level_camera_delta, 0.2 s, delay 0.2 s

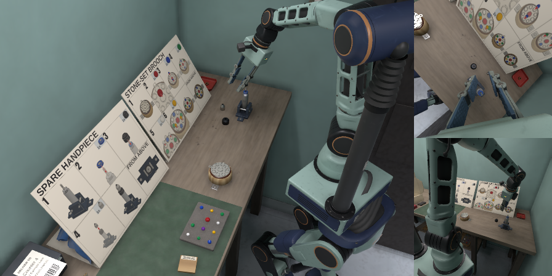R 109 890 1244, -40 92 3, -67 -31 68, 35. Camera 1914, 0 69 73, 100 0 0

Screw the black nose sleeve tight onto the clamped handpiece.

R472514479513443467504
